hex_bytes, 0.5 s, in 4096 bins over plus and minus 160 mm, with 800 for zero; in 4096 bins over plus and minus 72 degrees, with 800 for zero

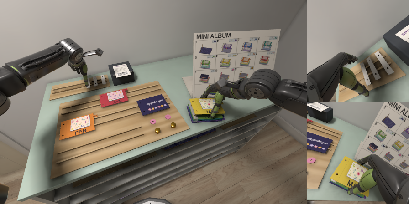R 233 417 387, -20 98 -3, -8 1 100, 86, tips 15 -4 125, 23 98 127, 6 97 125, -10 43 56, -22 42 51. L -362 419 587, -10 99 -3, 43 2 -90, 96, tips 15 12 123, 21 -106 124, 4 -106 126, -12 -107 122, -28 -105 102. Base. Head 6 46. Camera 1275, 0 72 70, 100 0 0

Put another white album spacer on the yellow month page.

7F07FD821800800800414800800800800800800800800800800800800800800800800800800800800800000800800800800800800800800800800800800800800800800800800800800
